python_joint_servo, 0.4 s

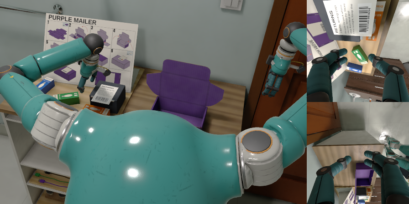R joints 106 69 -95 73 116 -80 -156, 560 -322 223, -1 12 -99, -100 3 1, 30, tips 0 -24 145, 12 23 147, -12 23 147. L joints 61 68 -43 103 61 -98 36, 513 367 147, 21 27 -94, -97 13 -18, 51, tips 0 34 146, 12 -33 147, -12 -34 146. Torso joints 470. Base. Camera -521 -92 995, 75 13 -64, 21 -98 4
right.servo_j([1.847, 1.199, -1.664, 1.268, 2.016, -1.397, -2.728])
right.gripper.move(0.030)
right.move_thumb(0.000, -0.024, 0.145)
right.move_index(0.012, 0.023, 0.147)
right.move_middle(-0.012, 0.023, 0.147)
left.servo_j([1.068, 1.185, -0.751, 1.800, 1.063, -1.718, 0.632])
left.gripper.move(0.051)
left.move_thumb(0.000, 0.034, 0.146)
left.move_index(0.012, -0.033, 0.147)
left.move_middle(-0.012, -0.034, 0.146)
torso.move(0.470)
base.move(0.000, 0.000, 0.000)

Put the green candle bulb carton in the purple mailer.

right.servo_j([1.847, 1.196, -1.666, 1.265, 2.012, -1.402, -2.728])
right.move_thumb(0.000, -0.025, 0.145)
left.servo_j([1.080, 1.176, -0.726, 1.564, 1.124, -1.778, 0.685])
left.move_index(0.012, -0.033, 0.146)
left.move_middle(-0.012, -0.033, 0.147)
